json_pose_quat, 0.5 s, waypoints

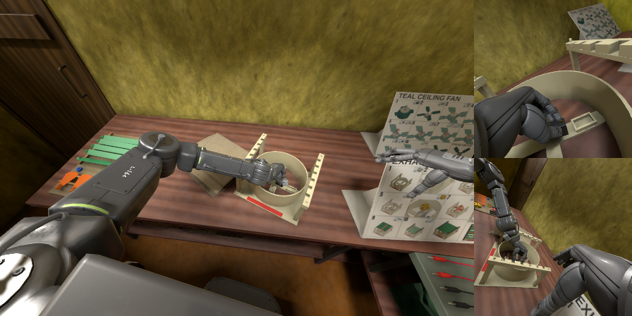R 449 -301 1083, 11 28 -95, 71 65 27, 81, tips 13 -10 103, 18 89 104, 3 90 105, -11 90 102, -24 88 86. L 546 -68 842, 3 -39 -92, -98 17 -10, 8, tips 9 -26 104, 19 -43 104, 5 -49 105, -9 -36 47, -18 -35 43. Base. Head 14 49. Camera 128 17 1418, 64 16 -75, 24 -97 0
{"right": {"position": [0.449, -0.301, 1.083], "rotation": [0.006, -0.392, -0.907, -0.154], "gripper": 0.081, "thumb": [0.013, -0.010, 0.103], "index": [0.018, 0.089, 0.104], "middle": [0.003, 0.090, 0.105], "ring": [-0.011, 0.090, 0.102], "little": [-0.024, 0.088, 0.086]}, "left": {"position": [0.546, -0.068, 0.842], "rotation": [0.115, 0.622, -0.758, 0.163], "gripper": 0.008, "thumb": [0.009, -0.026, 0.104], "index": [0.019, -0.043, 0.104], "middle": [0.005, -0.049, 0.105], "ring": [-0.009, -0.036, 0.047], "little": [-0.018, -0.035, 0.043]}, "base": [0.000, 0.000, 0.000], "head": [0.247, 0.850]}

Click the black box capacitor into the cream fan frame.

{"right": {"position": [0.450, -0.302, 1.083], "rotation": [0.007, -0.392, -0.907, -0.153]}, "left": {"position": [0.545, -0.069, 0.841], "rotation": [0.115, 0.623, -0.757, 0.160], "gripper": 0.000, "thumb": [0.010, -0.036, 0.102], "index": [0.019, -0.041, 0.104], "middle": [0.005, -0.042, 0.102], "ring": [-0.009, -0.036, 0.046]}}
